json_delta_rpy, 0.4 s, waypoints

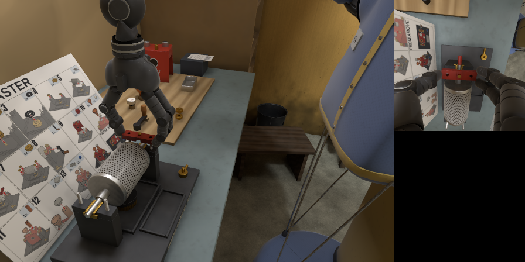R 631 185 951, -2 -1 -100, -100 9 1, 74, tips 0 -50 176, 15 47 178, -15 47 178. Camera 420 673 1293, 13 -83 -55, -98 -18 3

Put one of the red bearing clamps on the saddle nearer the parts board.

{"arm": {"position": {"x": 0.0, "y": 0.1, "z": -9.7}, "rotation": {"roll": 0.4, "pitch": -0.1, "yaw": 0.0}, "grip": 0.39, "thumb": {"thumb_x": 0.0, "thumb_y": 8.0, "thumb_z": -0.8}, "index": {"index_x": 0.0, "index_y": -6.0, "index_z": -0.7}, "middle": {"middle_x": 0.0, "middle_y": -6.7, "middle_z": -0.7}}}
